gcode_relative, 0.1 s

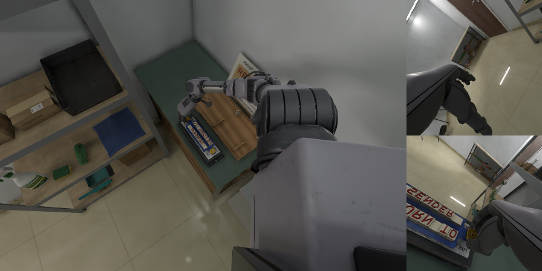R 311 -545 863, -1 -1 -100, 79 61 -1, 21, tips 15 28 124, 22 64 125, 5 63 125, -12 43 55, -28 40 51. L 276 280 932, -1 34 -94, -92 -37 -12, 96, tips 15 12 123, 26 -105 124, 5 -106 125, -16 -106 122, -40 -102 103. Base. Head -83 66. Camera 167 -59 1750, 5 -41 -91, -99 -12 0

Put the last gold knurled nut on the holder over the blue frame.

T1 G91 G1 X-0.1 Y0.0 Z0.4 A0.1 B0.1 C-8.2 S5.6
